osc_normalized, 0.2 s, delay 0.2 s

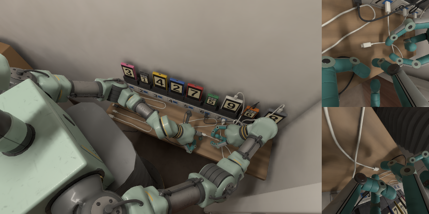R 517 -215 841, -36 46 -81, -50 64 59, 31, tips 0 29 102, 18 10 147, -19 10 146. L 467 -164 847, 54 -41 -73, 58 -44 68, 10, tips 0 0 146, 16 -10 108, -17 -10 109. Base. Camera 169 -295 1705, 28 39 -88, 75 -66 -5

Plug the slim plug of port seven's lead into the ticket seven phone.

[0.011, 0.048, -0.001, 0.002, 0.001, -0.068, 0.56, 0.000, 0.000, 0.000, 0.000, 0.000, 0.000, 0.000, 0.000, 0.000, 0.043, 0.117, 0.004, -0.011, -0.004, 0.014, 0.86, 0.000, 0.000, 0.000, 0.000, 0.000, 0.000, 0.000, 0.000, 0.000, 0.000, 0.000, 0.000]
